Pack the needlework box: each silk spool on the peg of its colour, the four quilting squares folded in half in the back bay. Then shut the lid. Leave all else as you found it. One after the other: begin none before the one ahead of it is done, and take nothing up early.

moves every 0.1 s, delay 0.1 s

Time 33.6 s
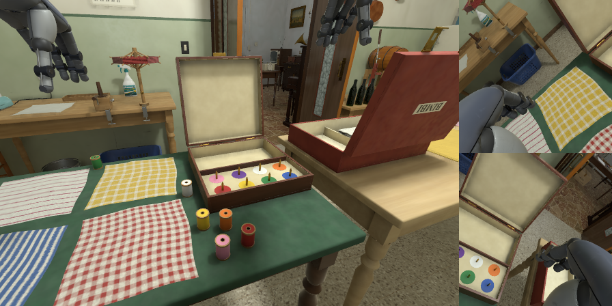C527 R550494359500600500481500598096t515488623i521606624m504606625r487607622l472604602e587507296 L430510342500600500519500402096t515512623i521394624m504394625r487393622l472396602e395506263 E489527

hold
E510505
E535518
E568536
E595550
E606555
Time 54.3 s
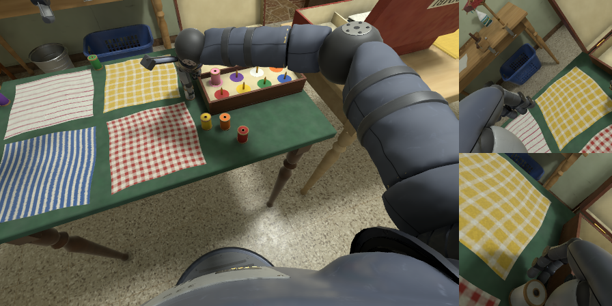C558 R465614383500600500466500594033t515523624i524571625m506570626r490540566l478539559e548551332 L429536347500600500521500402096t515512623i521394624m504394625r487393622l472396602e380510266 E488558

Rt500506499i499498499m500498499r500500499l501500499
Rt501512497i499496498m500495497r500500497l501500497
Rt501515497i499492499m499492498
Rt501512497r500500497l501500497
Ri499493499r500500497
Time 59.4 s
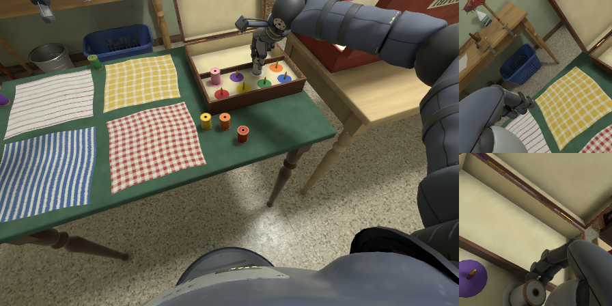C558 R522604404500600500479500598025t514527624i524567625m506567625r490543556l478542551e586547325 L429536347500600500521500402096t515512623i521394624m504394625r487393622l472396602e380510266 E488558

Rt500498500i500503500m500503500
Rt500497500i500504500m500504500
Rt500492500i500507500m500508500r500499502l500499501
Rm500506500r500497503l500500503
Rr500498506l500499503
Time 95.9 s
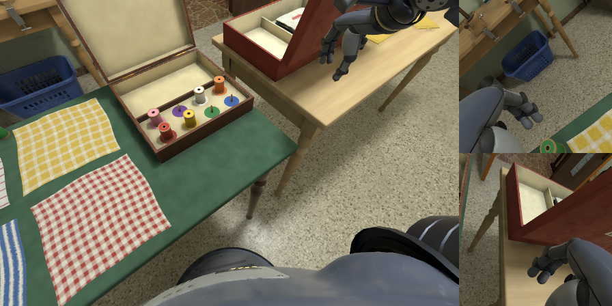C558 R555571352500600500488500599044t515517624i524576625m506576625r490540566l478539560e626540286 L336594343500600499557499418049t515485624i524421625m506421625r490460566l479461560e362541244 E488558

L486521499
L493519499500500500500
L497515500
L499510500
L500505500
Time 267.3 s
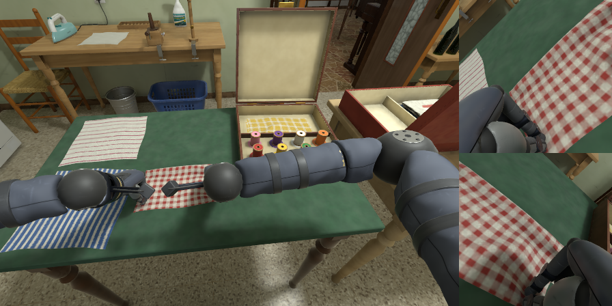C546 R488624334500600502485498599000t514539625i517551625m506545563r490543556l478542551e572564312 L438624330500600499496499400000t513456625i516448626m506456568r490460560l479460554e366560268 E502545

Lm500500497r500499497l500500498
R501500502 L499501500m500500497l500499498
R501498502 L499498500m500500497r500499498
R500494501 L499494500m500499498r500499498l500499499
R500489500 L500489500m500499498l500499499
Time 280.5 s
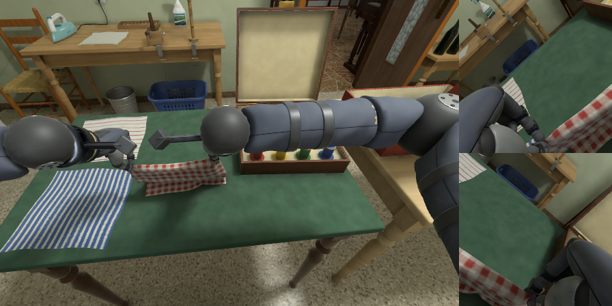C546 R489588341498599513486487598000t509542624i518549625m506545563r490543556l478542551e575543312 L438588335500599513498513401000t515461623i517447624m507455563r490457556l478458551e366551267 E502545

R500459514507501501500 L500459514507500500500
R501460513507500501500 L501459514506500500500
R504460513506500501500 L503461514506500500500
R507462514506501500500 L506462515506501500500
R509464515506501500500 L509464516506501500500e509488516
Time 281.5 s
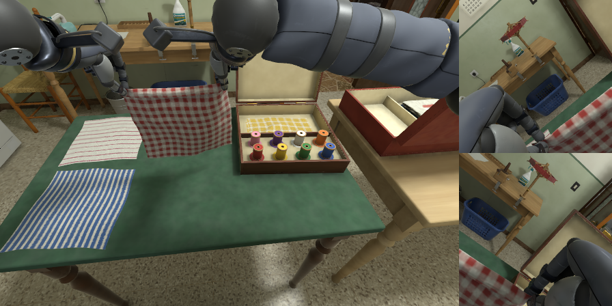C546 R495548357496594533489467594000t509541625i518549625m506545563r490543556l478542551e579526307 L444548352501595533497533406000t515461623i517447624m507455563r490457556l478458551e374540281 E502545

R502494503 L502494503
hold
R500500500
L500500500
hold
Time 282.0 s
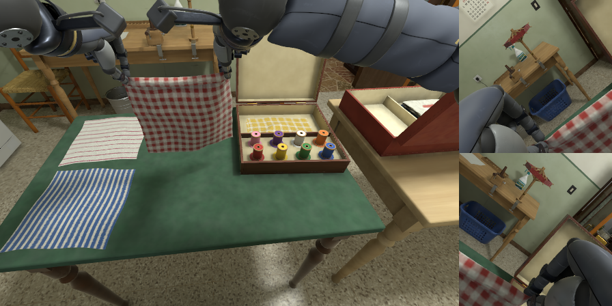C546 R496546358496594534489466593000t509541625i518549625m506545563r490543556l478542551e579525306 L445546353501594535497535406000t515461623i517447624m507455563r490457556l478458551e375539282 E502545

hold
hold
hold
hold
hold
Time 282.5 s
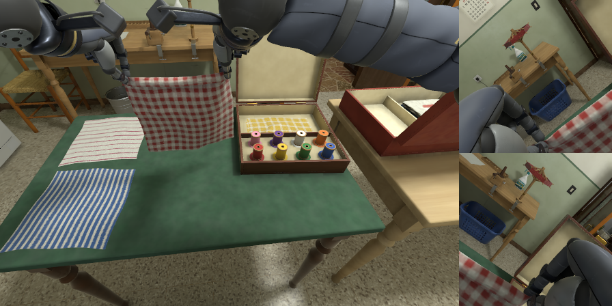C546 R496546358496594534489466593000t509541625i518549625m506545563r490543556l478542551e579525306 L445546353501594535497535406000t515461623i517447624m507455563r490457556l478458551e375539282 E502545

hold
hold
B501500500
B510500500
B525500500
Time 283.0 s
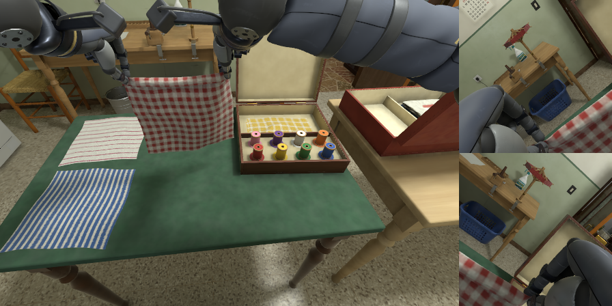C546 R496546358496594534489466593000t509541625i518549625m506545563r490543556l478542551e580525308 L445546353501594535497535406000t515461623i517447624m507455563r490457556l478458551e375539283 E502545

B539500501
B545500501
B542500501
B530500500
hold
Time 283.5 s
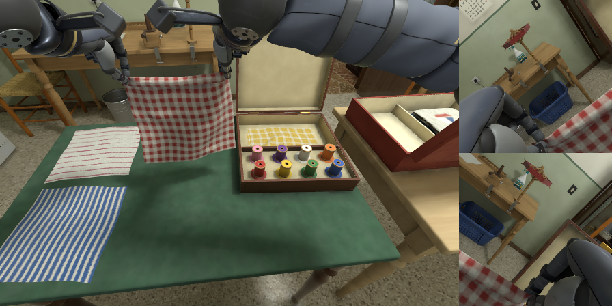C546 R496546358496594533489467594000t509541625i518549625m506545563r490543556l478542551e579525306 L445547353501594534497534406000t515461623i517447624m507455563r490457556l478458551e375539281 E502545

hold
hold
hold
hold
hold
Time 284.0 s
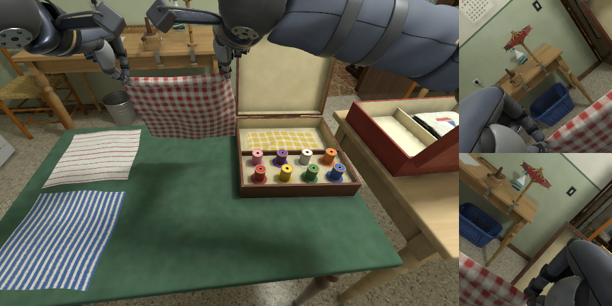C545 R496545358496594534489466593000t509541625i518549625m506545563r490543556l478542551e580525307 L445545353501594535497535406000t515461623i517447624m507455563r490457556l478458551e375539283 E502545

hold
hold
hold
hold
hold
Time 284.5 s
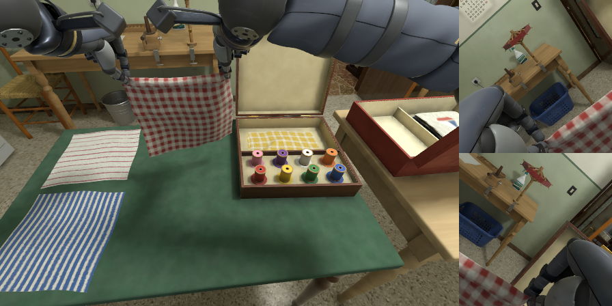C546 R496546358496594534489466593000t509541625i518549625m506545563r490543556l478542551e579525307 L445546353501594535497535406000t515461623i517447624m507455563r490457556l478458551e375539282 E502545

hold
hold
hold
hold
hold
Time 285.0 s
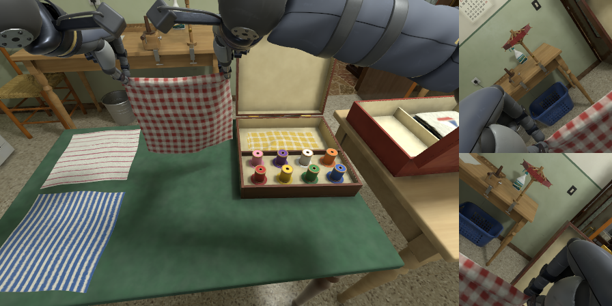C546 R496546358496594534489466593000t509541625i518549625m506545563r490543556l478542551e579525306 L445546353501594535497535406000t515461623i517447624m507455563r490457556l478458551e375539282 E502545

hold
hold
hold
hold
hold
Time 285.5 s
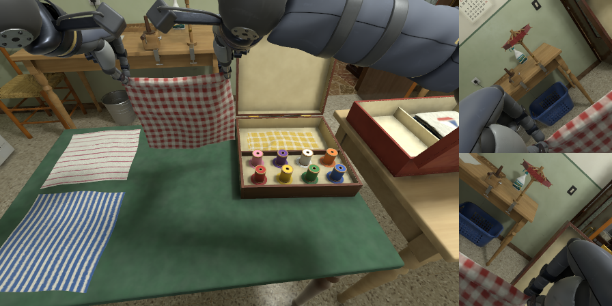C546 R496546358496594534489466593000t509541625i518549625m506545563r490543556l478542551e579525306 L445546353501594535497535406000t515461623i517447624m507455563r490457556l478458551e375539282 E502545

hold
hold
hold
hold
hold
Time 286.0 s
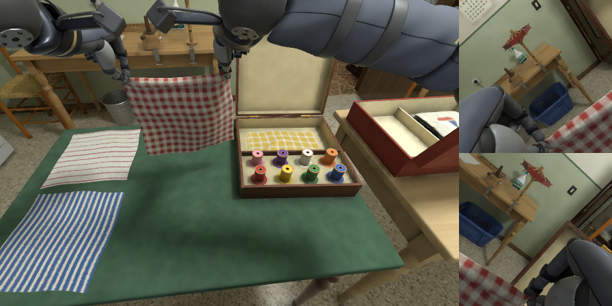C546 R496546358496594534489466593000t509541625i518549625m506545563r490543556l478542551e579525306 L445546353501594535497535406000t515461623i517447624m507455563r490457556l478458551e375539282 E502545

hold
hold
hold
hold
hold
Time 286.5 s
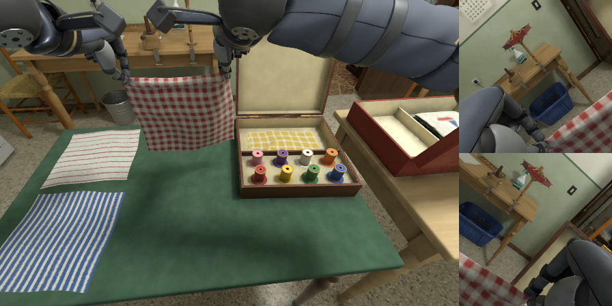C546 R496546358496594534489466593000t509541625i518549625m506545563r490543556l478542551e579525306 L445546353501594535497535406000t515461623i517447624m507455563r490457556l478458551e375539282 E502545

hold
hold
hold
hold
hold
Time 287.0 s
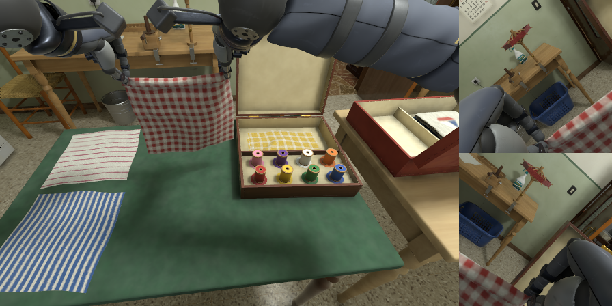C546 R496546358496594534489466593000t509541625i518549625m506545563r490543556l478542551e579525306 L445546353501594535497535406000t515461623i517447624m507455563r490457556l478458551e375539282 E502545

hold
hold
hold
R503500501 L503500501
R507500503 L507500503
R513500505 L513500506
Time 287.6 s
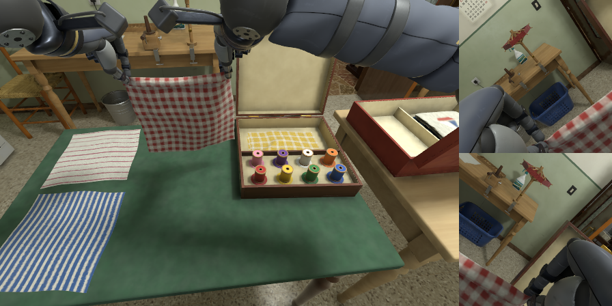C546 R497546359496594534489466593000t509541625i518549625m506545563r490543556l478542551e581526306 L446546354501594535497535406000t515461623i517447624m507455563r490457556l478458551e376539283 E502545

R519500507500501500500 L519500509500501500500
R526500510 L526500513
R530501512500501500500 L530500515500501500500
R534501514500502500500 L534500516500502500500
R535500514 L535500516500502500500
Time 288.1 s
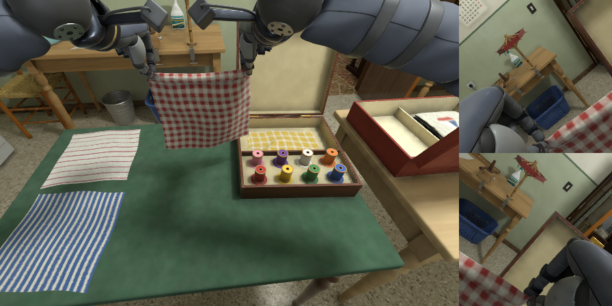C546 R511546364497594534491466594000t509541625i518549625m506545563r490543556l478542551e591528302 L460546361502594534495534406000t515461623i517447624m507455563r490457556l478458551e386537295 E502545

R535500514500501500500 L535500516500502500500e528492522
R535500514500502500500 L535500517
R535500513 L535500516501501500500
R535500512500501500500 L534501514500501500500
R535500511 L534500512500501500500
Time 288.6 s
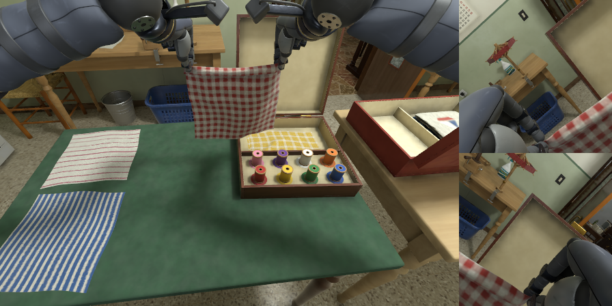C546 R530546372498594534493466594000t509541625i518549625m506545563r490543556l478542551e603532296 L479546370503594534492534406000t515461623i517447624m507455563r490457556l478458551e402534306 E502545

R535501509500501500500 L535500510
R534501506 L535501507501501500500e530494512
R534501505 L534501505e529494510
R534501504 L533500504e530495509
R534501503 L534500503e531496508
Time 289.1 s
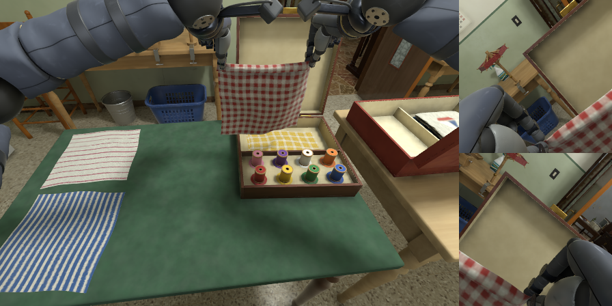C546 R549547375498594534493466594000t509541625i518549625m506545563r490543556l478542551e613536289 L498547374503594534491534406000t515461623i517447624m507455563r490457556l478458551e419531313 E502545

R534500503 L534501503e531497507
R534500504 L534502503e532497506
R531503503 L531503503
R527506503 L527504503
R521508502 L521508502499500500500
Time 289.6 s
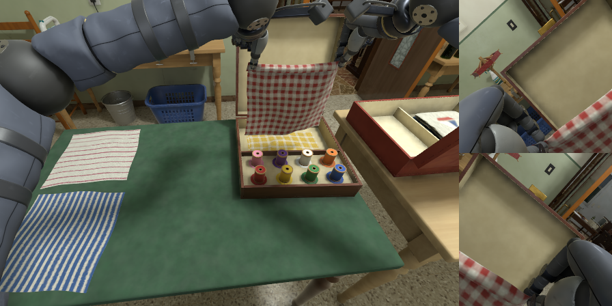C546 R567548377498594534494466594000t509541625i518549625m506545563r490543556l478542551e620539281 L516548375503594534491534406000t515461623i517447624m507455563r490457556l478458551e435530316 E502545

R516511502499500500500 L516512502
R509514501498500500500 L509515501499500499500
R505517501 L504516500499500499500
R501515500499500500500 L501515500499500500500
R499512500499500500500 L500513500499500500500
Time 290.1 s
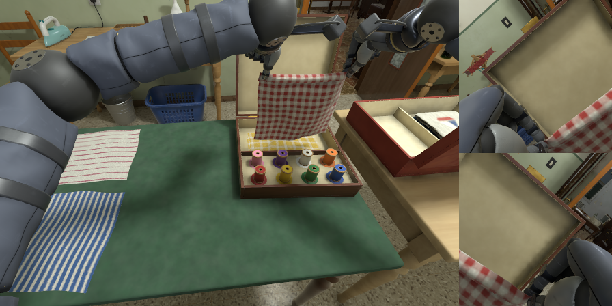C546 R572556378498595532493468595000t509541625i518549625m506545563r490543556l478542551e622543278 L521556376503595532491532406000t515461623i517447624m507455563r490457556l478458551e440534317 E502545

R500509500 L500509500499500500500
R500505500 L499505500
R500502500 L500502500
hold
hold
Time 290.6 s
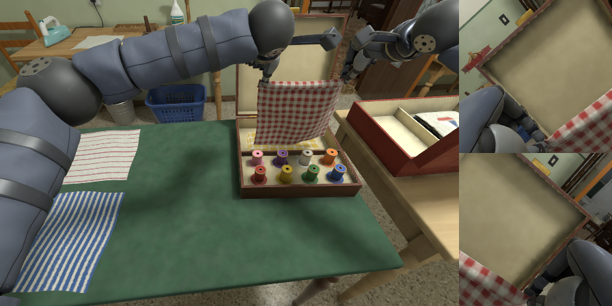C546 R572559378498595531493469595000t509541625i518549625m506545563r490543556l478542551e622544278 L521559376503595531491531405000t515461623i517447624m507455563r490457556l478458551e440536317 E502545

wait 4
R499500499
R499501498 L499501499
R500503497 L499504498
R499507496 L498507497e497500500
R498510495 L498510496
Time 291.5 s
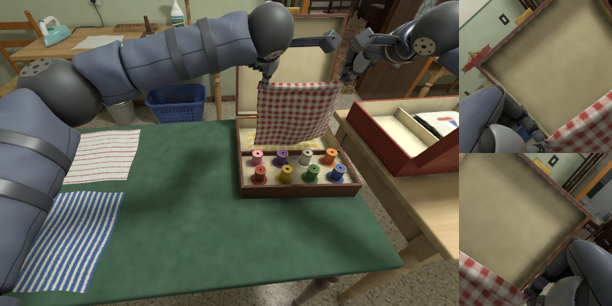C546 R572560377498595531493469595000t509541625i518549625m506545563r490543556l478542551e623544278 L520561375503595531491531405000t515461623i517447624m507455563r490457556l478458551e439536317 E502545

R498512494499500500500 L498511496
R498512494 L498513497
R498512497 L498512500499500500500
R499512502499500500500 L498511503
R500511508 L499510508499500500500
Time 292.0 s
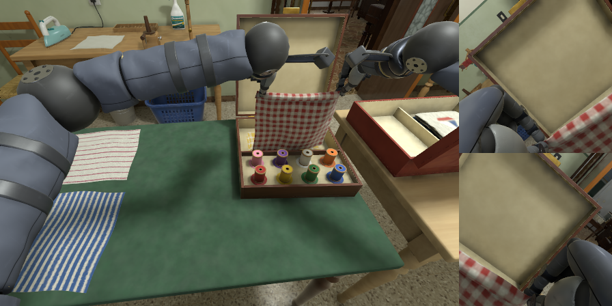C546 R571567375498595530493470595000t509541625i518549625m506545563r490543556l478542551e624546277 L519567375503595530491530405000t515461623i517447624m507455563r490457556l478458551e437539318 E502545

R499510512499500500500 L499511512498500500500
R499510514498500500500 L500512514498500501500
R499511516 L500512515498500501500
R499512517498500499500 L499512516498500500500
R499513518498500499500 L499513517498500500500
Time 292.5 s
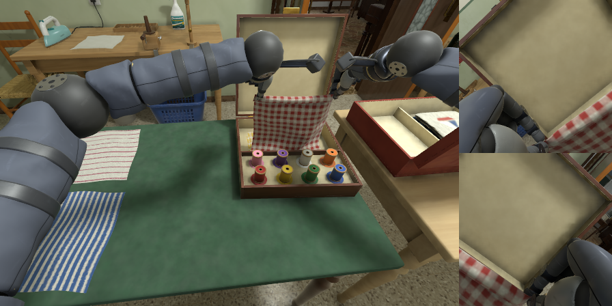C546 R570573383498596527493473596000t509542625i518549625m506545563r490543556l478542551e620548282 L519573382502596527491527404000t515461623i517447624m507455563r490457556l478458551e440543318 E502545

R499514519498501500500 L499514517498500500500
R500516519498501500500 L500515517498500500500e507504500
R500517519498500500500 L500516517498500500500
R500517519498500500500 L500516518498500500500
R500517519498500500500 L500518517498500500500
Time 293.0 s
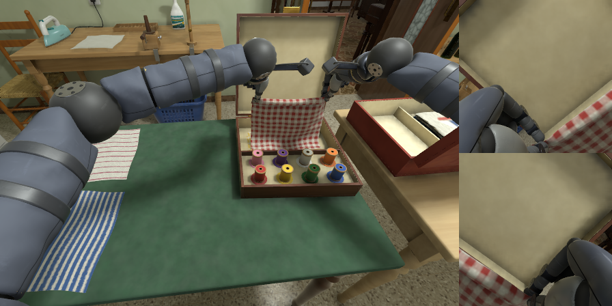C546 R570581393498597522494478597000t509542625i518549625m506545563r490543556l478542551e614550290 L519581392502597522491522403000t515461623i517447624m507455563r490457556l478458551e444546318 E502545

R499517518498500500500 L499518517498500500500
R499517516498500500500 L499517516498500500500
R499517516498500499500 L499517515498500500500
R499517515 L500516514
R500515513499500500500 L500515513499500500500
